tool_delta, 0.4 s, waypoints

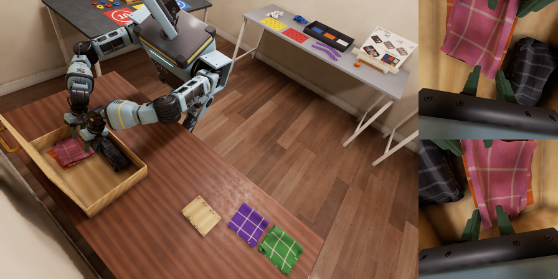R -476 950 712, -16 94 -31, -60 -34 -72, 30. L -395 950 642, -29 94 -20, 60 34 72, 30. Base. Camera 1005, 15 76 63, 98 -19 0

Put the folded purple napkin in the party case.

R510513396504500501500 L508489395497501500500 B500500500
